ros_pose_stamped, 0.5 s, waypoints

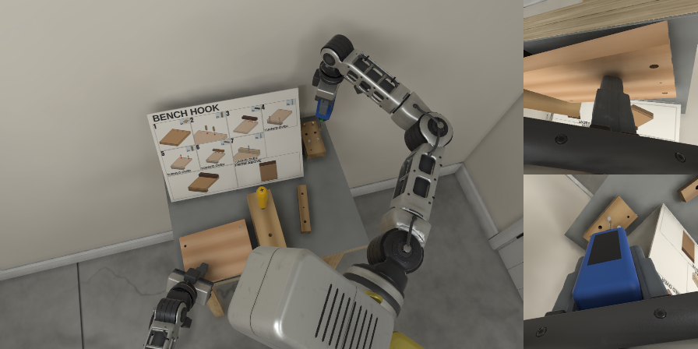R 399 -550 237, -1 1 -100, -24 97 1, 42. L 435 -12 41, 20 -70 -69, 96 27 0, 0. Base. Camera 121 142 1253, 26 -36 -90, -81 -58 0
right_pose: {position: {x: 0.3989, y: -0.5499, z: 0.2370}, orientation: {x: 0.123, y: -0.992, z: -0.004, w: 0.003}}
right_gripper: {position: 0.0418}
left_pose: {position: {x: 0.4352, y: -0.0125, z: 0.0406}, orientation: {x: 0.556, y: 0.731, z: -0.238, w: 0.316}}
left_gripper: {position: 0.0000}
base: {forward: 0.0000, left: 0.0000, turn_left: 0.000}

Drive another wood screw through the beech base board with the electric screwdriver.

right_pose: {position: {x: 0.4025, y: -0.5519, z: 0.2237}, orientation: {x: 0.126, y: -0.992, z: 0.001, w: 0.001}}
right_gripper: {position: 0.0319}
left_pose: {position: {x: 0.4338, y: -0.0123, z: 0.0339}, orientation: {x: 0.558, y: 0.733, z: -0.236, w: 0.310}}
left_gripper: {position: 0.0003}
base: {forward: -0.0003, left: 0.0000, turn_left: 0.000}
